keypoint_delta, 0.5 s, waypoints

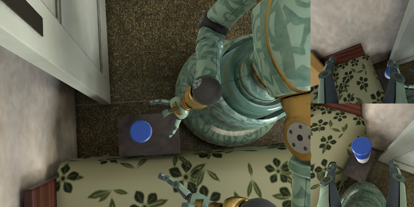R 27 815 38, -58 75 -33, -49 0 87, 83, tips 0 -50 96, 0 49 97. L 11 551 -125, -87 50 3, 21 30 93, 83, tips 0 50 96, 0 -49 97. Camera 1478, 1 100 10, 100 -1 0

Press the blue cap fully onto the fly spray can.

R501499500499500501500500501t500499500i500500500 L500500500500501500500500500
